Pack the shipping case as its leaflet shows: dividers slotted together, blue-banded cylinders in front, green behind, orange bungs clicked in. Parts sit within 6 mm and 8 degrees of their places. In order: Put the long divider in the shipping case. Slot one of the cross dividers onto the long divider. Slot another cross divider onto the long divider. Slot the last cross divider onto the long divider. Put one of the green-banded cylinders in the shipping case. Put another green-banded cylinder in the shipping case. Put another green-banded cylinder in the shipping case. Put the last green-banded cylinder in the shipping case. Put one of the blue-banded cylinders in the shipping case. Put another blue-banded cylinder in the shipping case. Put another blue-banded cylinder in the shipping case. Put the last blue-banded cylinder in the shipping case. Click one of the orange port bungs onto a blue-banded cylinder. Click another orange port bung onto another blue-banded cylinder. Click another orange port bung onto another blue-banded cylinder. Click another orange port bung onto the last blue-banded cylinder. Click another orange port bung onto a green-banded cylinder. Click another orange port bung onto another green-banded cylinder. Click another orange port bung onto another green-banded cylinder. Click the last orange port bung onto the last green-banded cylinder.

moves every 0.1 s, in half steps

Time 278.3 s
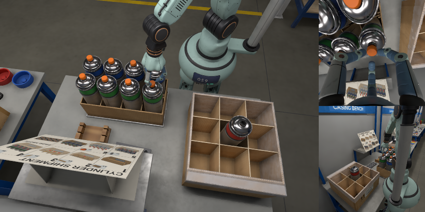C562 R491678377492599488558495419028t500478646i519511647m481511647e552562422

R498500499507500495500t500502500i497498499m503499499
R500500500507500495500t500509496i487493493m512493494
R501500498509500496500t500503499i495497498m504498498
R499500497507500495500t500512495i486492493m514492493
R498500499507500495500t500515492i482489488m518489488
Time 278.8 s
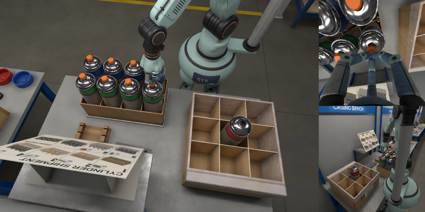C562 R491678377497600495558498418002t500489644i507504643m492505643e549563420

R498500499507500495500t500498502i504502503m497502503
R499502497506500496500t500500501i498499499m501500500
R499508497505500498500t500496503i505504504m495504504
R500514500t500502499i496498498m504498498
R500518500501500498500t500497501i504503502m496503502
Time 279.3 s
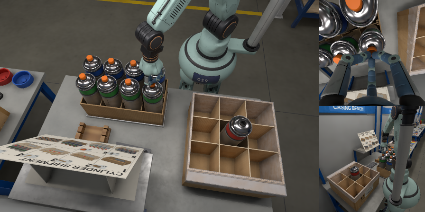C562 R490679377500600500558500418003t500489645i508504645m492505645e546564417

R500520500t500498501i503502502m498502502
R500522500t500497502
R500524500t500498501i500501501m499500501
R500520500t500502499i496498498m503498498
R500514500t500503499i495497497m505497497
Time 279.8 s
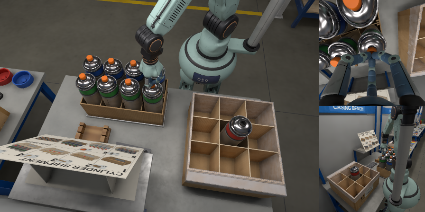C562 R490682377500600500558500418002t500490644i507504644m492505644e545565416

R500506500m505497498
R501498498t500503499i494497497m506497497
Rt500503499i494497497m506497497
Rt500496503i504503503m496503503
hold
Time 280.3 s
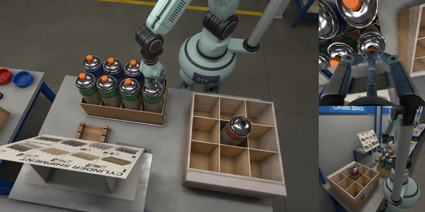C562 R491682377500600500558500418000t500491644i507504644m493504644e545565416

hold
Ri503502501m497502501
Rt500496501i503502501m497502501
R500500500i503502501m496502501
Rt500496502
Rt500497501
Ri501500501m499500501
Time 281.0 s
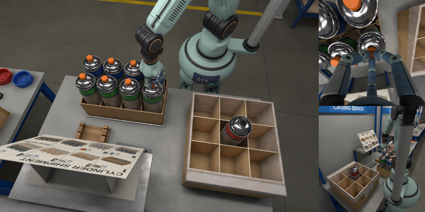C562 R491682377500600500558500418010t500487647i511507647m488507647e545565416

Rt500498501
Rt500490501i508504500m493504500
R498500499t500480500i521512500m483510500
R500494500t500478499i530517498m477513499
R504478502t500481499i522512499
R508462506i510506500
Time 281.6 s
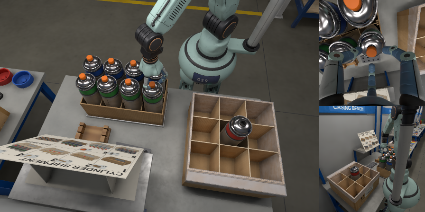C562 R491681377500600500558500418053t500466647i531518646m472516647e546564417

R517444515i501501501
R527430523m498501500
R536418527
R538414531
R535418529
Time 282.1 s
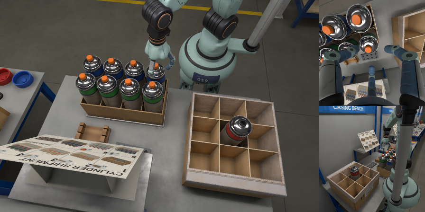C562 R498660383500600500558500418067t500459647i536521647m464520646e561560429

R530430524
R522450518
R514466512
hold
R502496501500500500500
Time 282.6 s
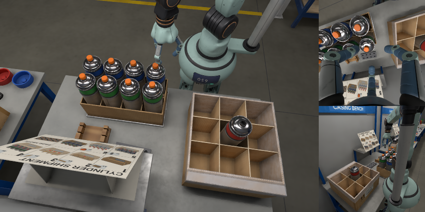C562 R503648387500600500558500418067t500459647i536521647m464520646e570559436

hold
R500500500
hold
hold
hold
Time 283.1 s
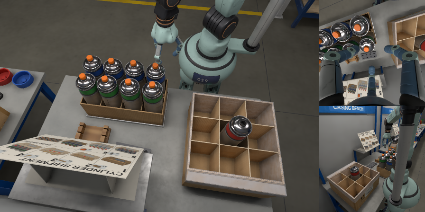C562 R503648387500600500558500418067t500459647i536521647m464520646e570559436

hold
hold
hold
hold
hold
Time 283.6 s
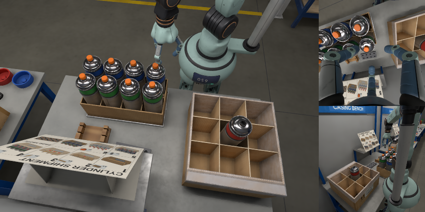C562 R503648387500600500558500418067t500459647i536521647m464520646e570559436

done
